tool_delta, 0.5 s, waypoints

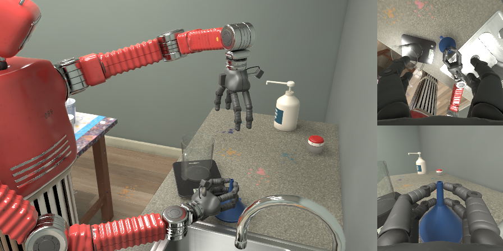R 136 697 933, 73 0 69, 69 0 -73, 10, tips 18 -13 146, 18 13 145, -18 14 146, -18 -14 146. L 133 468 984, 0 100 0, 35 1 -94, 121, tips 18 68 147, 18 -68 147, -18 -69 146, -18 69 147. Camera 794, 0 45 89, 100 0 0

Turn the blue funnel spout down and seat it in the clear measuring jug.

R518501500500500494490t500509496i500486494m500485494r500514495 L498504487500500500499t500500499i500500500m500500500r500500500
